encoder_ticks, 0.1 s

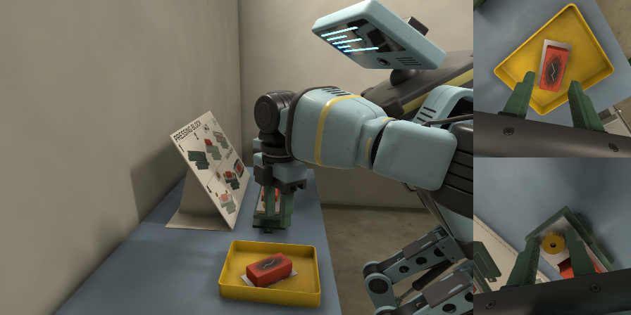R joints 122 2 -84 83 -91 97 -167, 489 61 892, 0 -1 -100, -92 38 -1, 34. L joints -35 107 77 116 -80 95 -96, 440 377 936, 1 0 -100, -67 75 0, 42. Torso joints 333. Base. Camera 387 916 1229, 23 -93 -30, -97 -23 -3
3434,2070,1097,2991,1010,3149,152,34,1653,3265,2926,3366,1136,3133,958,42,333,0,0,2048

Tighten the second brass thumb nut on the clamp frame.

3433,2072,1098,2991,1010,3149,152,34,1653,3265,2926,3366,1136,3133,959,42,333,0,0,2048
